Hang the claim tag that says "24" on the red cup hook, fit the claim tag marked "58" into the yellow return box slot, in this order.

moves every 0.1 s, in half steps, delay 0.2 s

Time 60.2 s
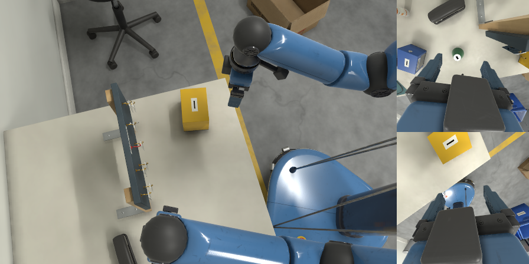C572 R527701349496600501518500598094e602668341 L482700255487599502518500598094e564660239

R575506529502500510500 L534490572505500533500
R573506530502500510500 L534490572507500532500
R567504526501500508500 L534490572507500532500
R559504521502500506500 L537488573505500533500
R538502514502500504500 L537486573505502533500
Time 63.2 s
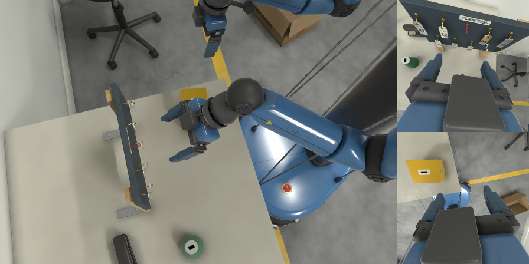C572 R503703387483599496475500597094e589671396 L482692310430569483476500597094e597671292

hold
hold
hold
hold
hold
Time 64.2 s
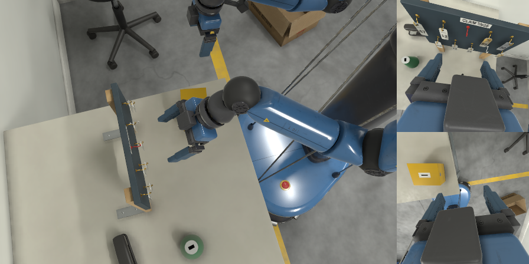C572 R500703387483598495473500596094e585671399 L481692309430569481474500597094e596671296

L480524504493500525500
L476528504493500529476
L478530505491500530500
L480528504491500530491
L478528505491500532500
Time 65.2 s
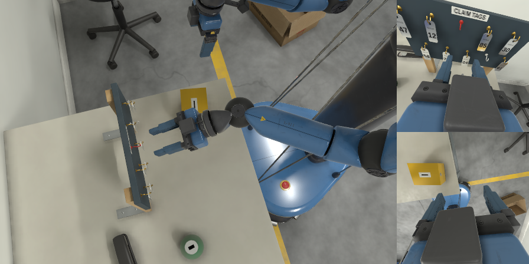C572 R500703386483598496473500596094e585671399 L470706311407525475474500597041e597671296

L484520504495500524500
L489512505496502517500
L493506505498502510500
L496502502499500507500
L500502500
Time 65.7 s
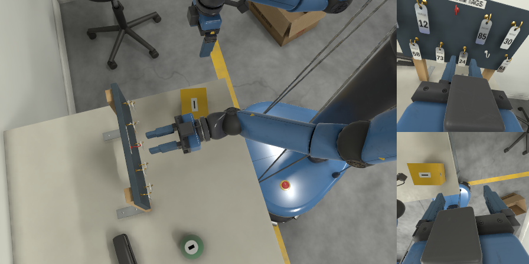C572 R500703387483598496473500596094e585671399 L466712313403503475475500597033e587670300

hold
hold
L487502495
L476504490498500501500
L475502493
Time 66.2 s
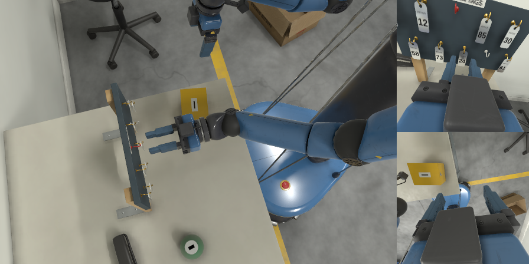C572 R500703386483598496473500596094e585671399 L466713313403500475475500597033e585670301

L481502495
L490500496
hold
hold
L503498501500500500495
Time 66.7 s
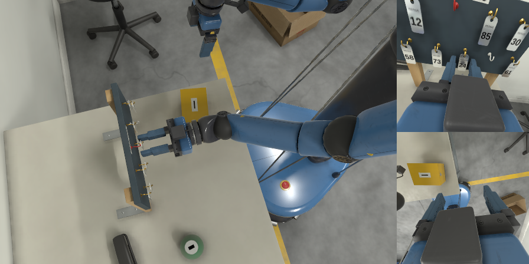C572 R500703387483598496473500596094e585671399 L460713311403500475475500597033e579668303

hold
L498500501
L498500501500500500495
hold
L502500499500500500495
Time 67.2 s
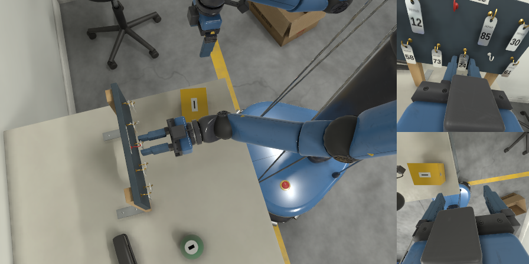C572 R500703386483598496473500596094e585671399 L461713311403500475475500597023e579668303

hold
L500500500500500500495
L500500500
L500500500500500500495
hold
hold
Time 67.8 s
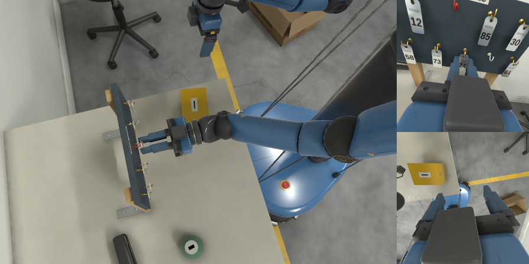C572 R500703387483598496473500596094e585671399 L461713311403500475475500597019e579668303

L502500499502500490500
L504500500505498481500
L509500501508498473500
L509498501509500470500
L509498501509502468500
L507498501510500468500
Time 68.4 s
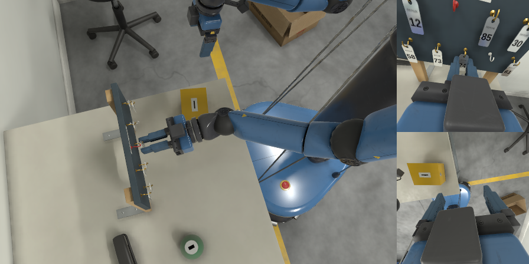C572 R500703387483598496473500596094e585671399 L461713311404513474473500596019e584670301

L507498501510500468500
L508498503509500468500
L508498503509498468500
L507498501510500466500
L507498501510500466500
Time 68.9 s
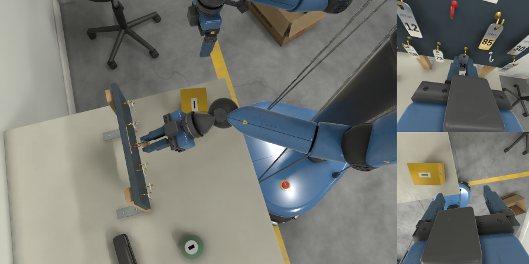C572 R500703387483598496473500596094e585671399 L464713312413544477474500597019e588670299

L505496502510500466500
L505494502510500466500
L507494501510500468500
L505494502509500468500
L505494502508500466500
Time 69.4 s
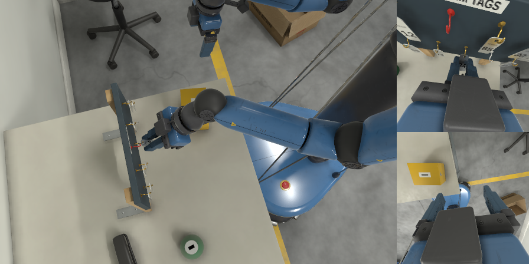C572 R500703386483598496473500596094e585671399 L466712312432571482475500597019e582669300

L505494502510500466500
L505494502510500468500
L504494500508498466500
L503494501508498466500
L503492501510500468500
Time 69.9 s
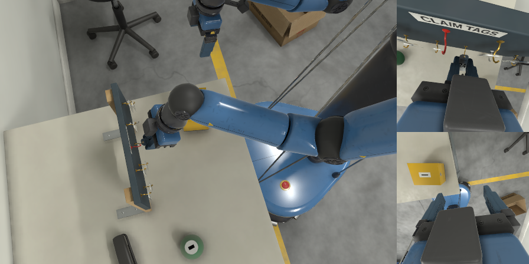C572 R500703387483598496473500596094e585671399 L467710313457590489475500597019e570665301

L502490499509500470500
L500492500505500481500
L499492498
L499492498
L500492500
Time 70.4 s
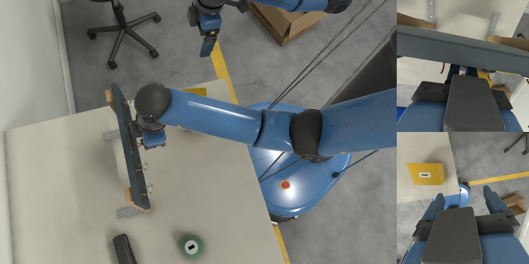C572 R500703386483598496473500596094e585671399 L468709313484599495474500597019e556659302

L505494502
L512492502
L520484500
L525474498
L519458488
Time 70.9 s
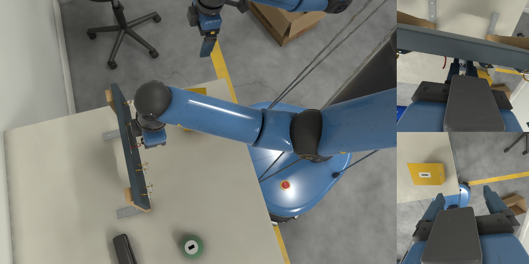C572 R500703386483598496473500596094e585671399 L469706313483598495474500597019e557659302

L510444478
L505444476
L502454480
L500466485
L501480491
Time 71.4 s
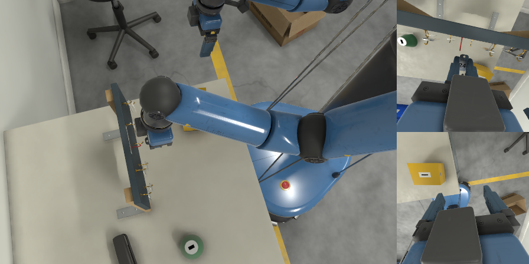C572 R500703386483598496473500596094e585671399 L473695309483598495474500597019e559660300

L503490497
L502494499
hold
hold
hold
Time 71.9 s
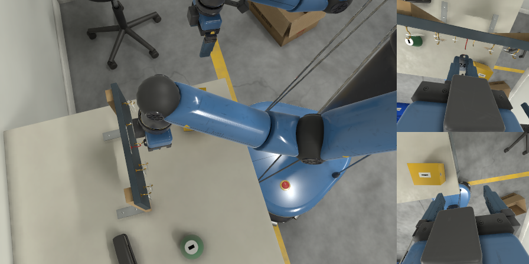C572 R500703387483598496473500596094e585671399 L473689307483598495474500597019e557660300

hold
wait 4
L495498498502500499500
L490496496504500500500
L485498495
L486500497
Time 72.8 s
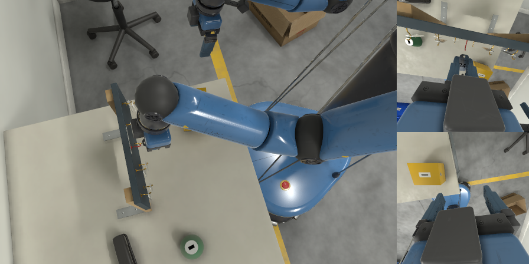C572 R500703387483598496473500596094e585671399 L473689307483599496474500597019e557659300

L492502497
hold
L500504500
L500506500
L500506500
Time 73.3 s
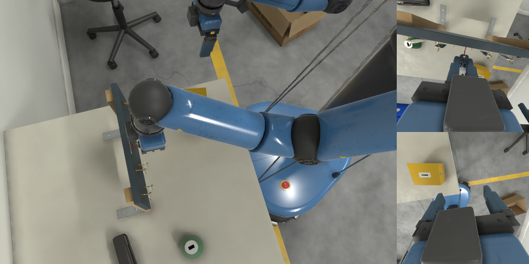C572 R500703387483598496473500596094e585671399 L470689306483599497474498597019e555658299

L500506500499500503500
L500508500495500515500
L500508500492500527500
L500506500491500532500
L498506501491500532500
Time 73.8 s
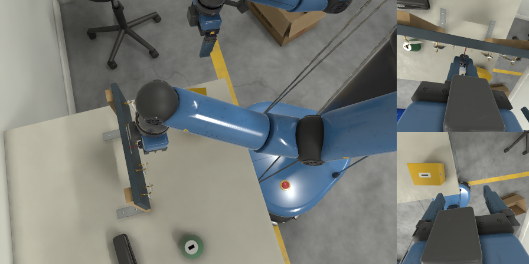C572 R500703386483598496473500596094e585671399 L470692306476597495474499597019e558660299

L497506499490500532500
L495506498490500534500
L496506500490500534500
L495506498490500532500
L495506498490500532500
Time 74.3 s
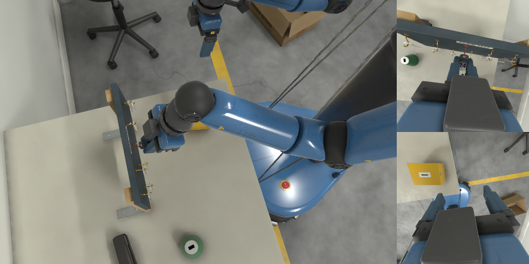C572 R500703387483598496473500596094e585671399 L469693306447584487475499597019e574667299

L495504498492500534500
L495504498492500534500
L495504498490500534500
L493504499490500534500
L493502499490500532500
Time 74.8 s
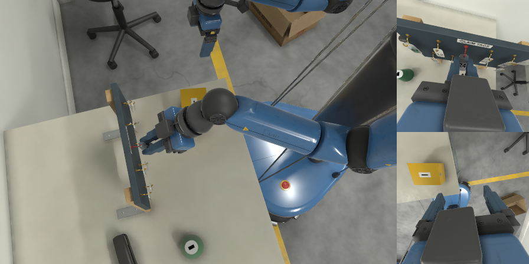C572 R500703386483598496473500596094e585671399 L467695305424562481475499597019e587670297

L493502499490500532500
L492502497490500534500
L492502497490500534500
L492500497491500532500
L493502499491500532500
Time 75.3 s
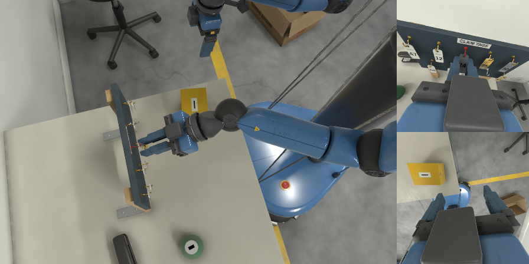C572 R500703387483598496473500596094e585671399 L465696305409533476475499597019e595671296

L493502499491500532500
L493500499492500527500
L495500498494500522513
L497500499496500512500
hold
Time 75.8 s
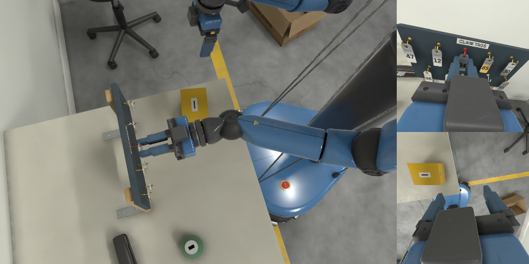C572 R500703386483598496473500596094e585671399 L463696304403504475475500597019e594671296

hold
L499498498500500500500
hold
hold
hold
